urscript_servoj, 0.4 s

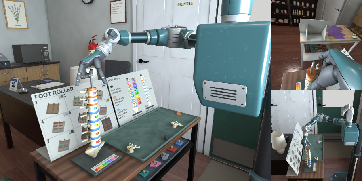R joints 97 23 -94 86 120 -50 3, 519 134 349, -37 24 -90, 52 85 1, 65, tips 15 -7 124, 15 102 125, 6 44 74, -10 40 66, -21 40 59. Torso joints 742. Base. Camera -90 606 522, 61 -75 -27, -78 -63 -1
servoj([1.6899, 0.4056, -1.6368, 1.4948, 2.1005, -0.8782, 0.0560])
rq_move(81)
set_thumb([0.015, -0.007, 0.124])
set_index([0.015, 0.102, 0.125])
set_middle([0.006, 0.044, 0.074])
set_ring([-0.010, 0.040, 0.066])
set_little([-0.021, 0.040, 0.059])
set_torso([0.742])
set_base([0.000, 0.000, 0.0000])

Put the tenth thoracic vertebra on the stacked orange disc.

servoj([1.6872, 0.5070, -1.6320, 1.4466, 2.1201, -0.9125, 0.0151])
rq_move(138)
set_thumb([0.015, 0.006, 0.124])
set_index([0.015, 0.082, 0.125])
set_ring([-0.010, 0.041, 0.066])
set_little([-0.021, 0.039, 0.059])
set_base([0.000, 0.000, 0.0003])
